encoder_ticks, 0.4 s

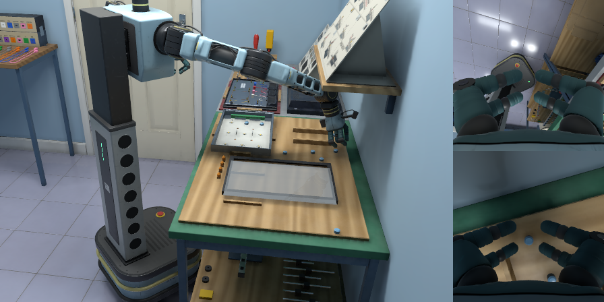R joints 74 56 -103 43 -98 50 -33, 546 -623 42, 20 -35 -91, -86 -51 0, 29, tips 19 -22 109, 19 23 109, -19 23 109, -19 -23 109. L joints 81 77 -97 126 -101 78 19, 372 289 114, 0 0 -100, 86 -51 0, 15, tips 19 16 109, 19 -15 109, -19 -15 109, -19 16 109. Torso joints 733. Base. Camera -683 -1479 777, 54 70 -47, 79 -61 2
2888,2686,874,2540,931,2618,1669,29,19,-22,109,19,23,109,-19,23,109,-19,-23,109,2969,2926,939,3477,893,2934,2262,15,19,16,109,19,-15,109,-19,-15,109,-19,16,109,733,0,0,2048

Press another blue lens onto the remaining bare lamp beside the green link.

2879,2682,873,2536,931,2606,1674,23,19,-17,109,19,18,109,-19,18,109,-19,-18,109,2969,2926,939,3476,894,2934,2262,15,19,16,109,19,-15,109,-19,-16,109,-19,16,109,733,0,0,2048
